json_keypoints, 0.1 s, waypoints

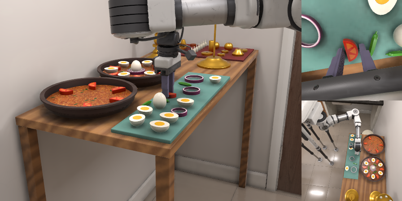R 639 -119 31, 0 1 -100, -15 99 1, 31. Base. Camera 75 839 411, 52 -78 -35, -84 -54 -2
{"arm": {"points": [638.4, -119.7, 151.1, 642.6, -144.3, 30.9, 635.1, -93.5, 31.3]}, "base": [0.0, 0.0, 0.000]}

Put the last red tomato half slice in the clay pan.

{"arm": {"points": [638.6, -119.2, 147.0, 642.8, -144.0, 26.9, 635.3, -93.2, 27.1]}, "base": [0.3, 0.6, 0.000]}
